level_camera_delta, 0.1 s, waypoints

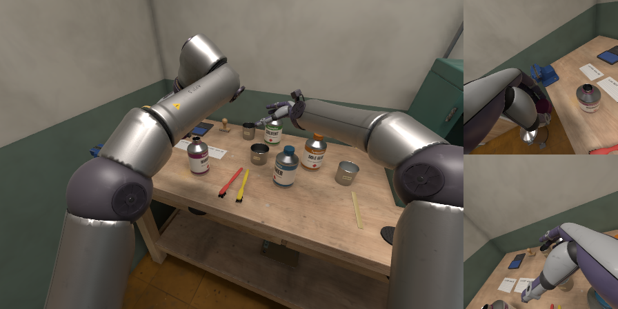R 119 317 672, -79 45 42, 46 -3 89, 106, tips 17 -12 136, 28 114 137, 5 115 138, -18 116 134. L -151 300 532, 5 99 13, 93 0 -37, 29, tips 16 -27 136, 24 -73 138, 6 -73 138, -13 -67 134. Camera 580, 0 59 81, 100 0 0

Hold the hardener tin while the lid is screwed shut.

R417553493501493503500t500500501i500500501m500500500r500500500 L534491440487492505485t502483496i499512497m500507498r499498500
